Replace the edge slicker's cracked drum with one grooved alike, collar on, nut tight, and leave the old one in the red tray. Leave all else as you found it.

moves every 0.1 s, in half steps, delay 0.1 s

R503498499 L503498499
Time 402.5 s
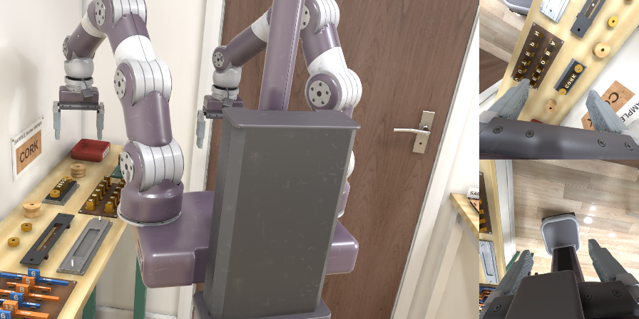C523 R501627577501600500596499528094e541532535 L408632577500600499404500472094e442541528

R503494499 L503492499
R501480498e500482500 L503478499e500482500
R501462498e500464500 L503462499e500464500
R503450497e501454498 L503450499e500454500
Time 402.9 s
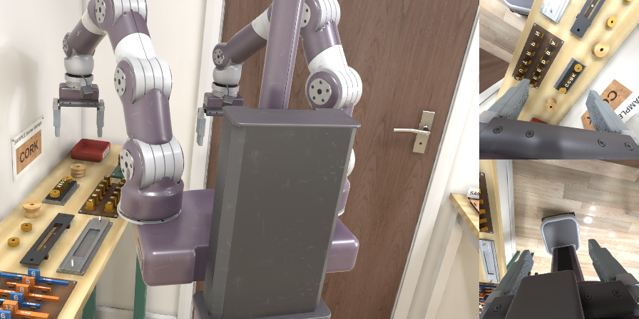C523 R500622577501600500596499528094e541528535 L408627578500600499404500472094e443537528

R503448497e503456499 L501448496e501456498
R503454499e500458500 L501452498e501458498
R500462500e497460503 L503462499e499460502
R501478498e496468505 L503478499e498470506
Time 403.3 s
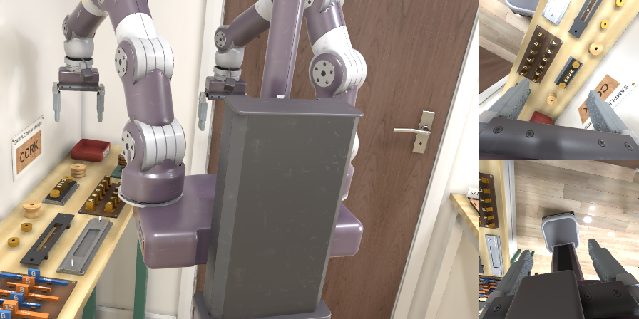C523 R500613577501600499596499528094e541519535 L408618577500600499404500472094e443528527

R503492499
hold
hold
hold
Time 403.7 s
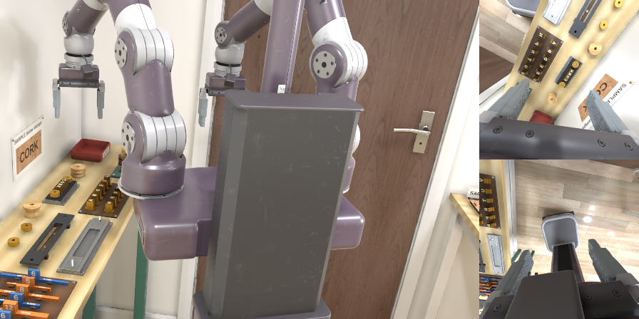C523 R501612577501600499596499528094e541517535 L408617577501600499404500472094e442526528

L503496499
R510500502 L513498499500502500500
R526506510 L530504499500508500500
R549512516 L556508499500514500500
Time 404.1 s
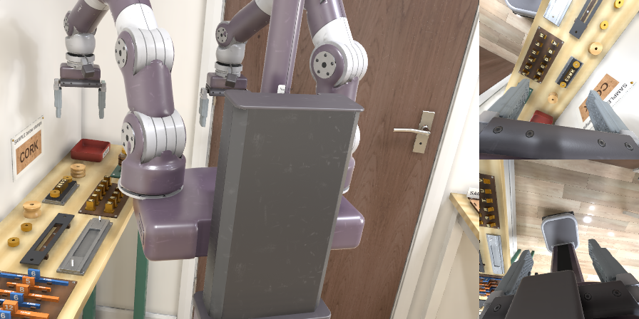C523 R503613578501600499596499528094e542517536 L411618577501600499403500475094e444525528

R573516523 L581510500500520500500
R589520525 L598514500502524501500
R597524521 L604516501502524501500
R599526516503500499500 L606516501500526500500
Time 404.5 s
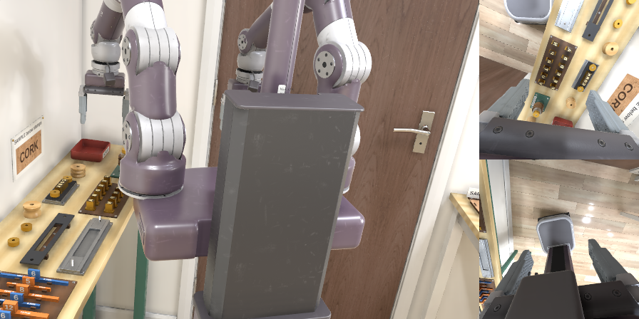C523 R520617583500600499596500528094e547517536 L430621578500600500400499490094e452523526

R600526507 L606518501501526498500
R599526497 L604518501501526498500
R599526486 L605518499501526498500
R596528476 L607516499501528498500
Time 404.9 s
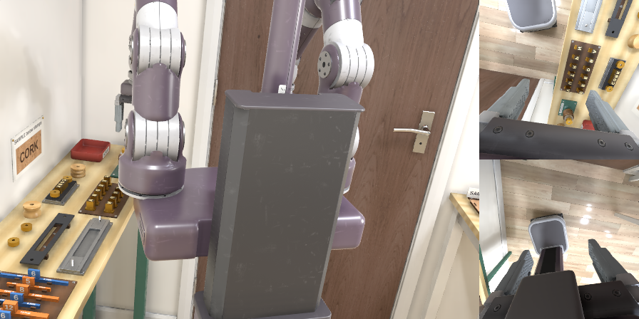C523 R541623582500600499596501528094e553517535 L452625578499600500401499510094e461522526

R593526469e523496489 L605516499501526498500
R592526460e524494488 L605518499501526498500
R589526450e523496485 L606518501501526498500
R581524443501500498500e522500482 L606518501501528498500
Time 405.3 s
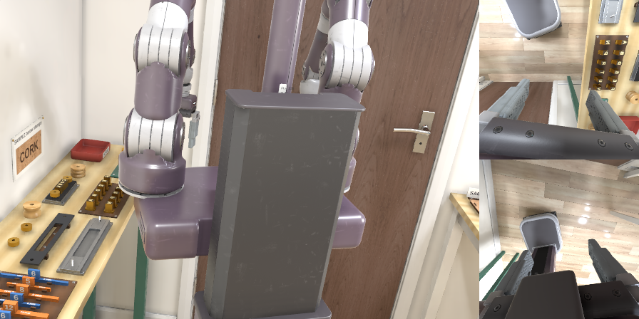C523 R560629574499600500596501528094e558516533 L475629578499600500404499529094e471523529

R572522444 L604518501501526498500
R558518449 L603518500501526496500
R539512463 L596518500500524496500
R521504478 L579514500499520497500
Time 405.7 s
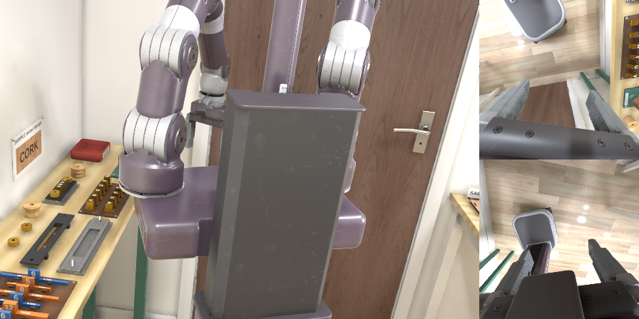C523 R572633564499600500596501528094e562516530 L496633579500600500412499547094e481527532

R508500490 L553508501501514498500
L528504500501508498500
R499498497501500498500
hold
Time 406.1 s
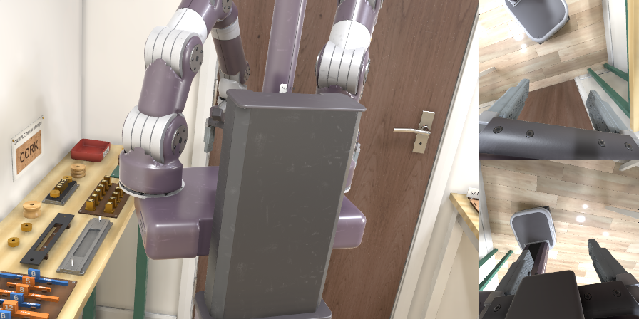C523 R573634563500600500596500528094e562516530 L504635579500600500415500553094e485528533

hold
hold
hold
R499498497
L499498497
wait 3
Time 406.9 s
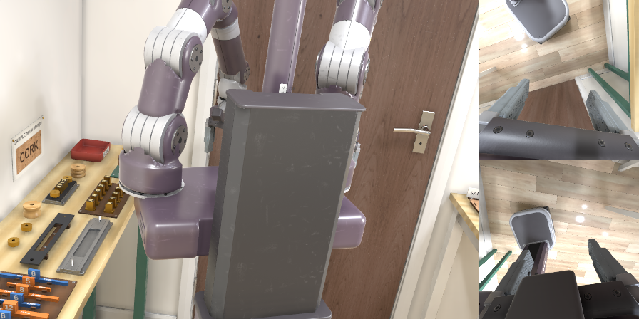C523 R573634563500600500596500528094e562516529 L504635579500600500415500553094e485528533

B501499502
B503497508
R498498499 B506493517
B509490527
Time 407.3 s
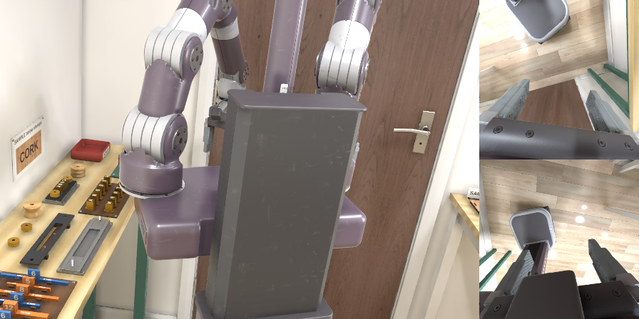C523 R572633565500600501595500530094e562516532 L503635579500600500414500551094e485528534

B512486536
B516483544
B519480551
B521478558
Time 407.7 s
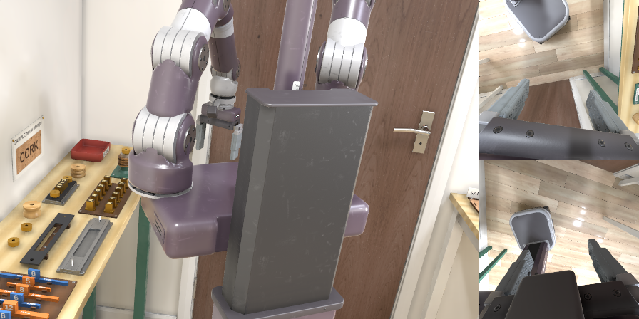C523 R567633580500600500591500542094e561516546 L497635585500600500408500539094e484528538

B523476565
B526474570
B528472574
B529471578
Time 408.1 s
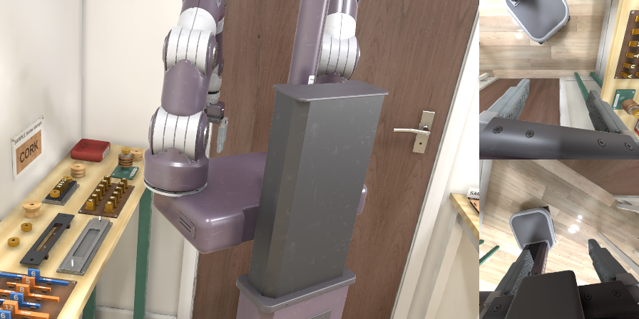C523 R555633603500600500580500560094e555516567 L485635593500600500402500520094e482528544

B529471580
B530470583
B531469583
B530469582
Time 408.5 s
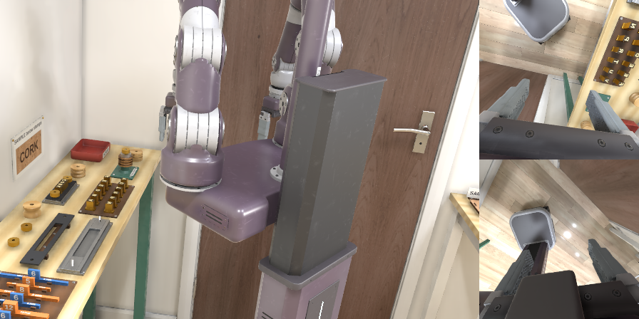C523 R534633625500600500563500578094e544516591 L469635599500600500400500495094e478528550

B529471580
B528472576
B527473573
B525474568
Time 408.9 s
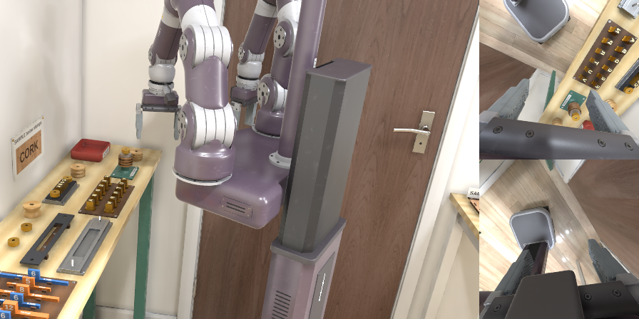C523 R511634641500600500544500590094e528516610 L453635600500600500404500472094e473528556

B523477562
B520479556
B517481549
B514484541
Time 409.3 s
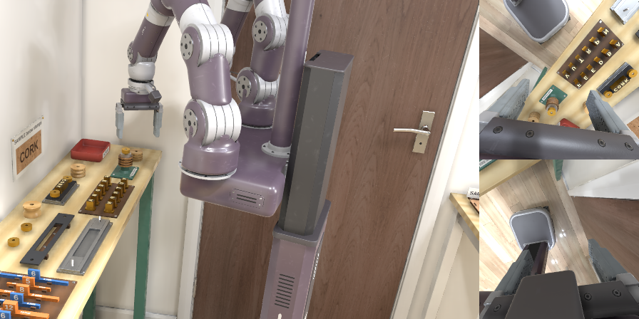C523 R491634649500600500528500596094e513516622 L441635599500600500410500456094e469528559

B512488533
B509491523
B505494514
hold
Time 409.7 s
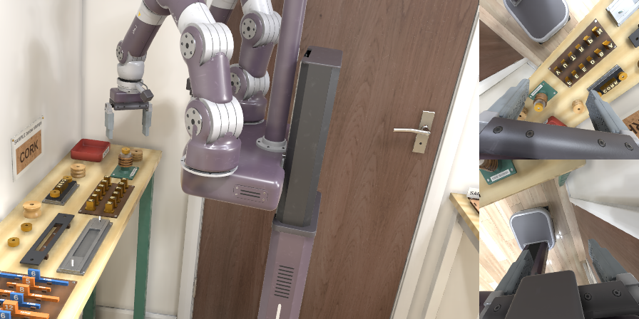C523 R482634652500600500520500598094e506516626 L436635598500600500414500449094e467528560

hold
hold
hold
hold
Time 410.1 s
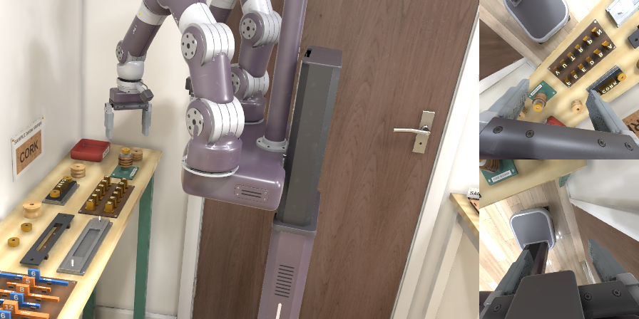C523 R482633652500600500520500598094e506516626 L436635598500600500414500449094e467528560

hold
hold
hold
L500508513500502500460
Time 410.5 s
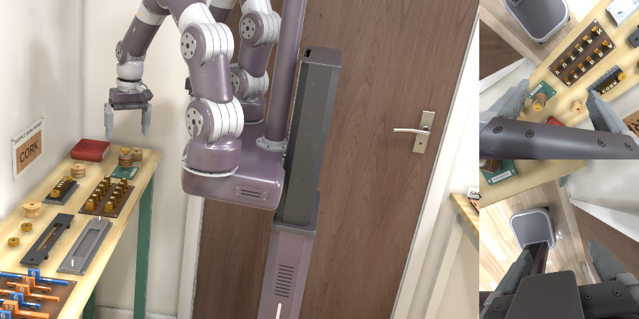C523 R482634652500600500520500598094e506516626 L436635598500600500414500449094e467528560

L495518530500504500460
L490528550500506500460
L489536564502506501482
L487542574502508501500
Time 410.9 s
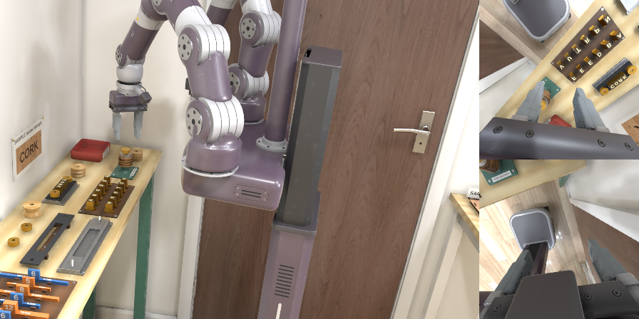C523 R482634652500600500520500598094e506516626 L434641608500600500412500453040e464535568

L486544576502508501500
L488542572502508501500
L489536564502506501500
L492528550502506501500
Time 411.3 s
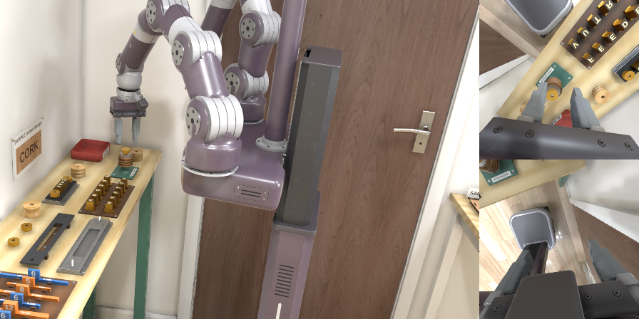C523 R482634652500600500520500598094e506516626 L431650624500600499409500458040e460548579

L494518532
L499508515
hold
hold
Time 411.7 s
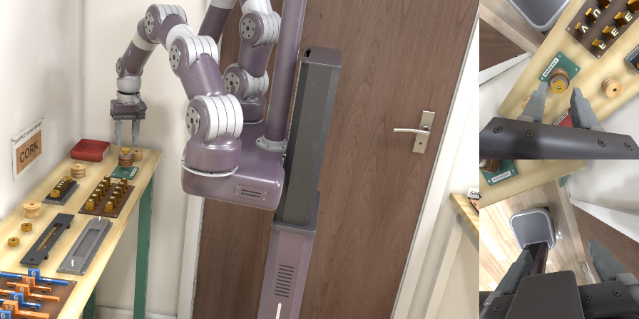C523 R482634652500600500520500598094e506516626 L430653629500600500409500459040e459552582

L501498498
L500500500
L500514500
L500528500
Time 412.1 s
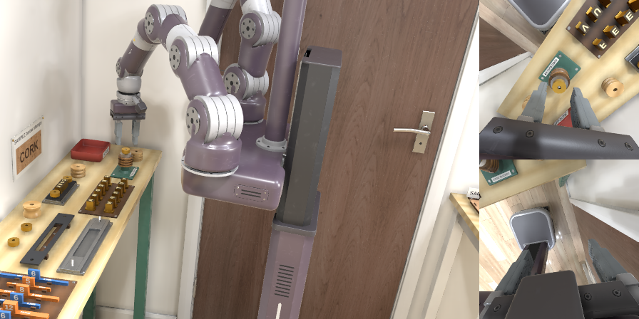C523 R482634652500600500520500598094e506516626 L430654629500600500409500459040e459553583

L500534500
L499530497
L501518498
hold
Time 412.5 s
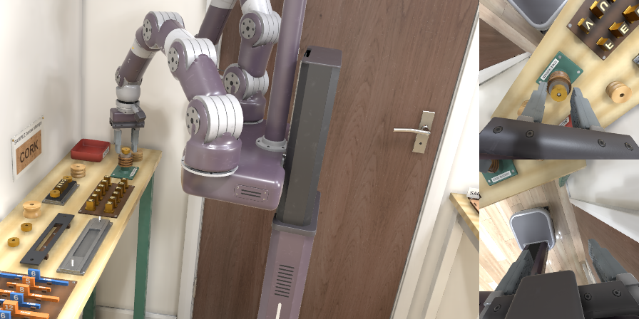C523 R482634652500600500520500598094e506516626 L430660629500600500409500459040e458557585

hold
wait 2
L501498498500500500460
hold
hold
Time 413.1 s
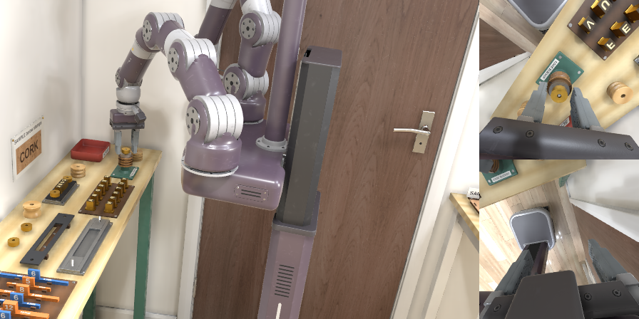C523 R482634652500600500520500598094e506516626 L430660629500600500409500459024e458557585

hold
L501498498502494501500
L501498498502460501500
L499498497500420500500
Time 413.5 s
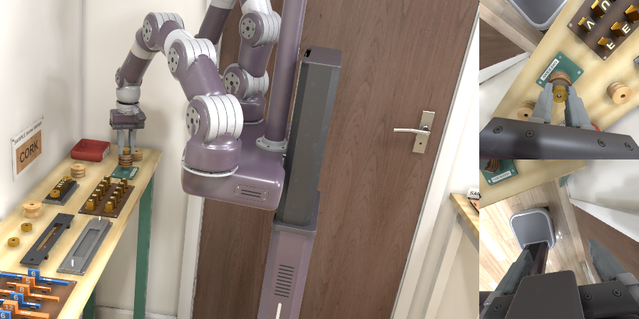C523 R482634652500600500520500598094e506516626 L430660629500600500411500454023e458557585

L499498497501402498500
L501498498503402499500
L501498498502400501500
L501498498502400501500
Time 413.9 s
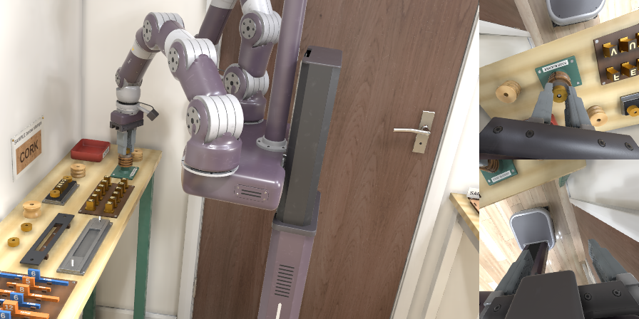C523 R482634652500600500520500598094e506516626 L430660629500600500462500407023e458557585

L501498498503400499500
L501498498503400499500
L501498498502400501500
L501498498502398501500
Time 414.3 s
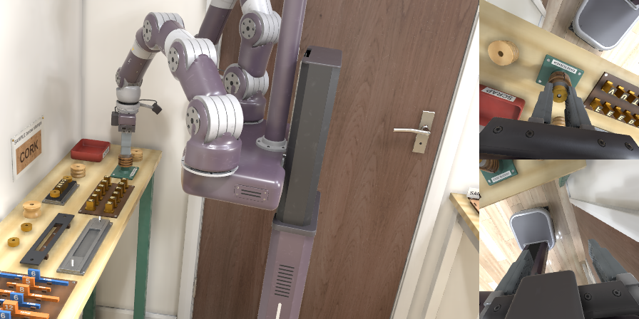C523 R482634652500600500520500598094e506516626 L430660629500600500535500406023e458557585

L501498498502398501500
L501498498502400501500
L501498498502400501500
L501498498502400501500
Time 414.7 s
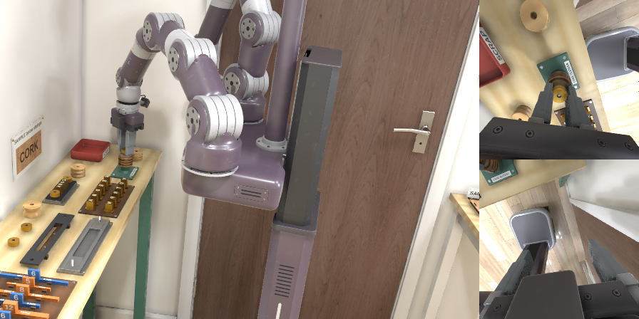C523 R482634652500600500520500598094e506516626 L430660629500600499590500456023e458557585

L501498498502400501500
L501498498500406500500
L499498497500442500500
hold
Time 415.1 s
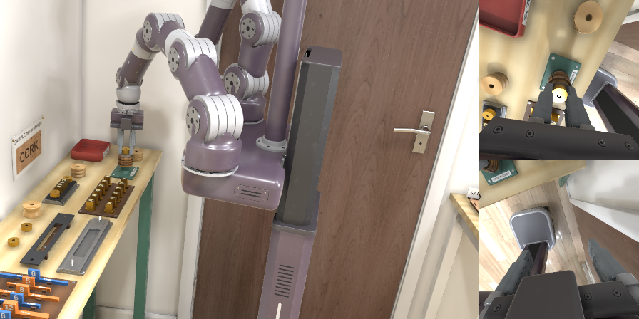C523 R482634652500600500520500598094e506516626 L430660629500600499597500523023e458557585

L499498497500496500500
hold
hold
L499498497502510501512
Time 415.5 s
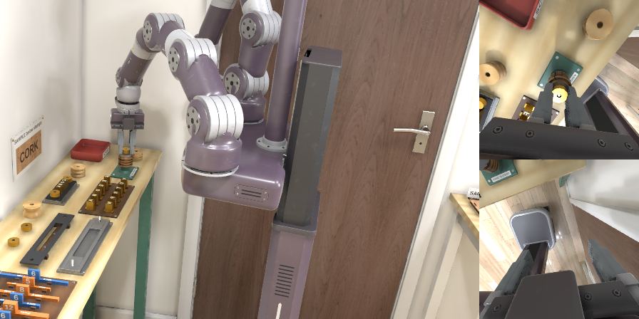C523 R482634652500600500520500598094e506516626 L430660629500600499596500528023e458557585

L499498497502522501500
L499498497500542500500
L501498498500564500500
L503498499500588500500
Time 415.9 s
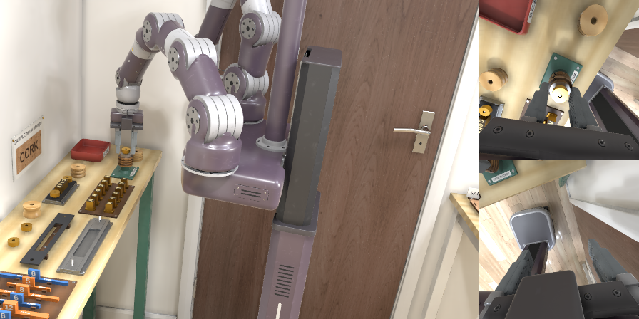C523 R482634652500600500520500598094e506516626 L430660629500600500600500505035e458557584

L503498499499604502500
L503498499499610502500
L501498498500612500500
L501498498500612500500
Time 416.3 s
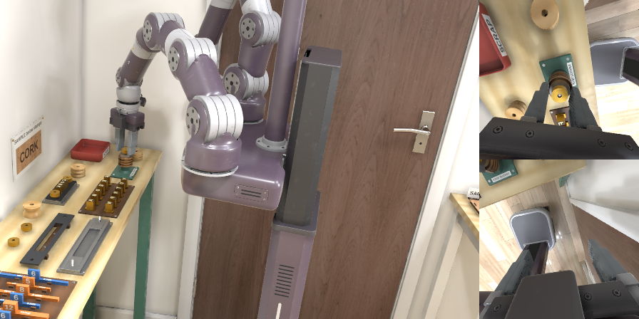C523 R482634652500600500520500598094e506516626 L430660629499600500575500434035e458557584

L501498498500610500500
L501498498500612500500
L501498498499612502500
L501498496499612502500
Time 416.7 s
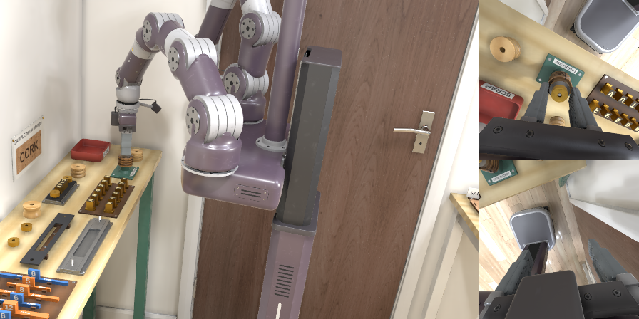C523 R482634652500600500520500598094e506516626 L430660629500600500502500400035e458557584

L503498497500612500500
L501498498500612500500
L501498498500612500500
L501498498499610502500
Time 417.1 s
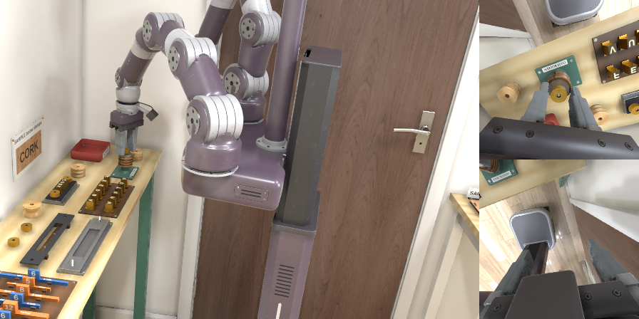C523 R482634652500600500520500598094e506516626 L430660629500600501427501431035e458557584

L501498498499612502500
L503498499500612500500
L503498499500612500500
L501498498499612502500
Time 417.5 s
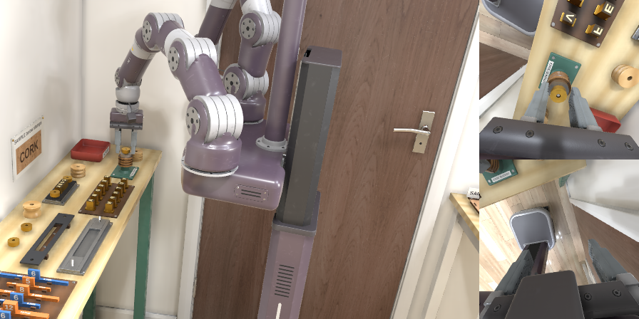C523 R482634652500600500520500598094e506516626 L430660629501600500400501507035e458557584

L501498498499612502500
L501498498500610500500
L501498496500610500500
L501498496500612500500
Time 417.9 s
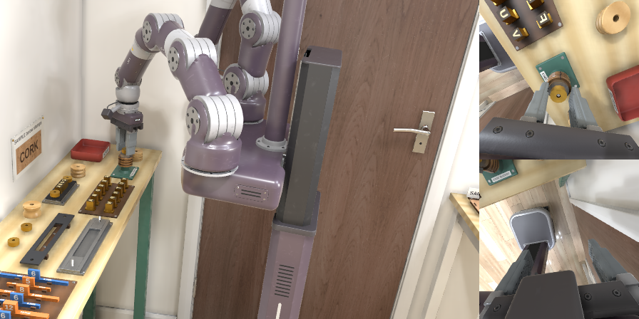C523 R482634652500600500520500598094e506516626 L430660629501600500438501578035e458558584

L501498498499614502500
L501498498501612503500
L503500499500612500500
L501498496500610500500
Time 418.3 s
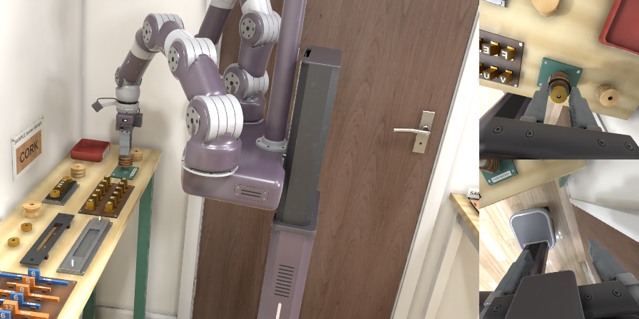C523 R482634652500600500520500598094e506516626 L430660629500600500517500599035e458558584

L501498498500604500500
L501498498500566500500
hold
hold
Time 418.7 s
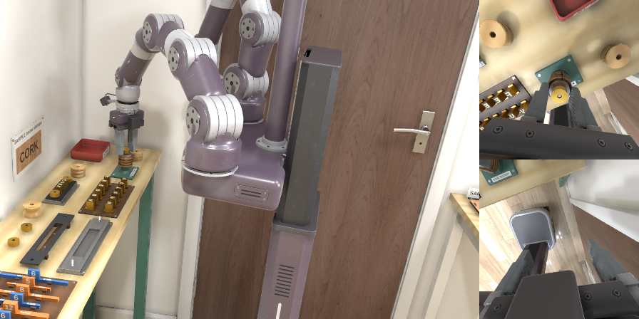C523 R482634652500600500520500598094e506516626 L430660629500600499570500571035e458558584

hold
L501498496502500501465
hold
L501498496
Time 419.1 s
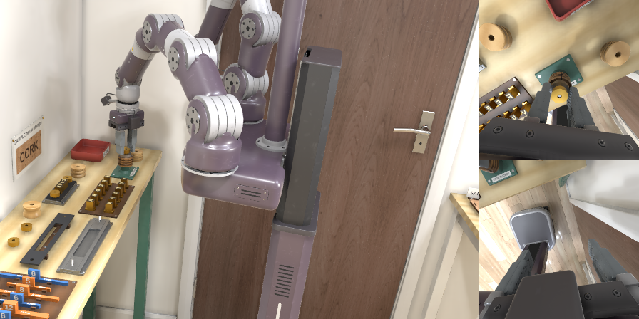C523 R482634652500600500520500598094e506516626 L430660629500600500570500571024e458557584

hold
L501498496500476500500
L501498496500432500500
L501498496500400500500
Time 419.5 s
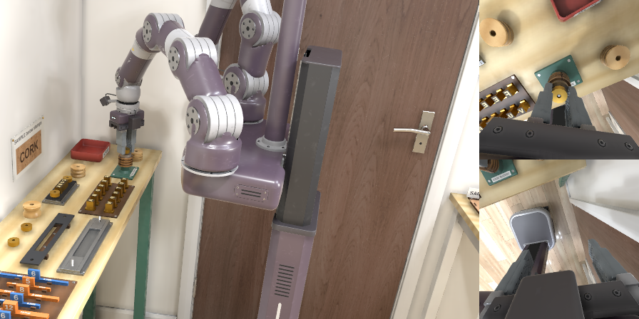C523 R482634652500600500520500598094e506516626 L430660629500600500552500585024e458557584

L501498496501390498500
L503498497501390498500
L503498499501388498500
L503498499501388498500
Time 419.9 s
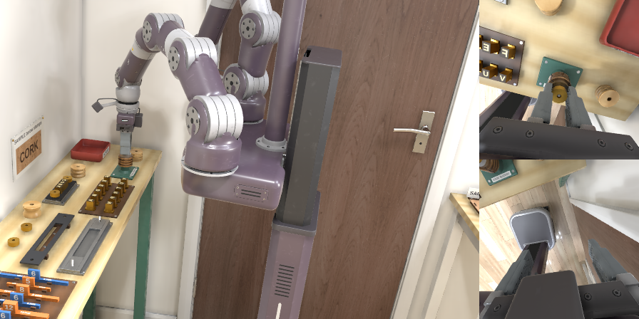C523 R482634652500600500520500598094e506516626 L430660629500600500473500596024e458557584

L503498499500390500500
L503498499500390500500
L503498499501390498500
L501498498503390499500
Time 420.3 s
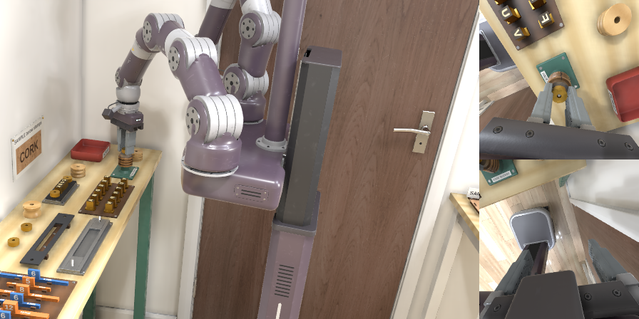C523 R482634652500600500520500598094e506516626 L430660629500600500411500546023e458557584

L501498496501390498500
L501498496501390498500
L501498496501390498500
L503498497501388498500
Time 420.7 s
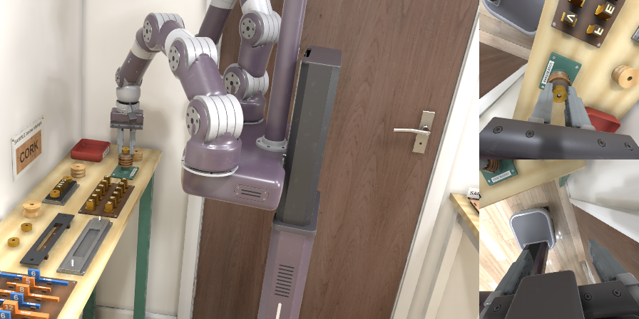C523 R482634652500600500520500598094e506516626 L430660629500600500406500466023e458557584

L503498497501390498500
L503498499503390499500
L503498499503388499500
L503498499503390499500
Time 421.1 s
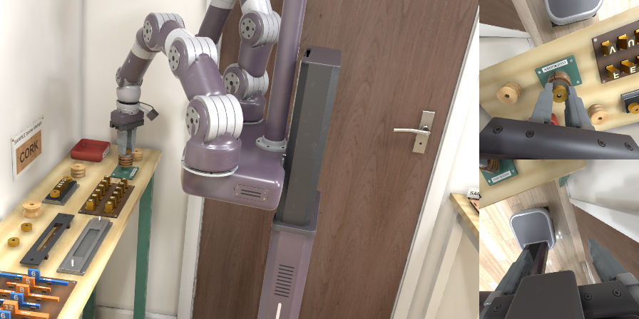C523 R482634652500600500520500598094e506516626 L430660629499600500461500408023e458557584

L503498499503390499500
L503498499503390499500
L503498499503390499500
L503498499503390499500
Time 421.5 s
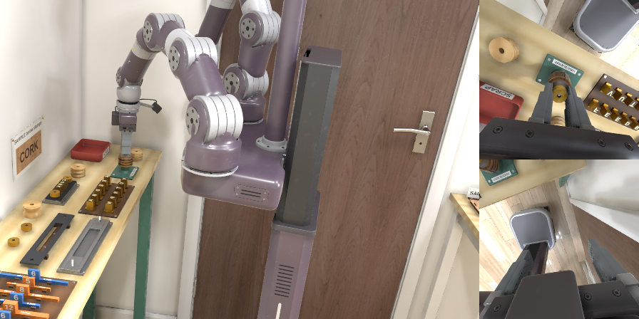C523 R482634652500600500520500598094e506516626 L430660629499600499541500409023e458557584

L503498499502390501500
L503498499502390501500
L503498499502390501500
L503498499502388501500
